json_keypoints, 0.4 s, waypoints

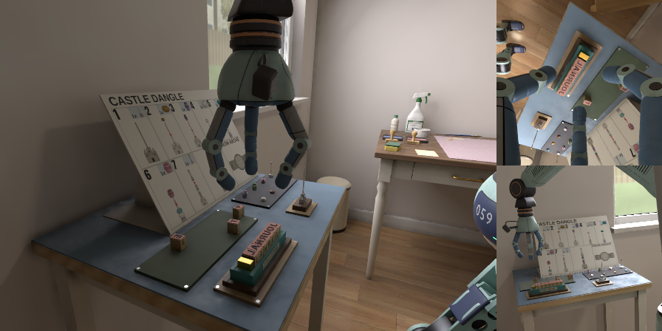R 541 222 178, -1 0 -100, 94 -34 -1, 60, tips 0 -38 146, 33 19 147, -33 19 146. Camera 513 582 296, 10 -95 -28, -99 -10 1
{"arm": {"points": [541.3, 222.1, 298.2, 503.3, 236.0, 178.4, 578.1, 208.7, 178.0], "thumb": [0.0, -37.6, 146.4], "index": [32.8, 18.8, 146.5], "middle": [-32.9, 19.2, 146.3]}}

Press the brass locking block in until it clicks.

{"done": true}
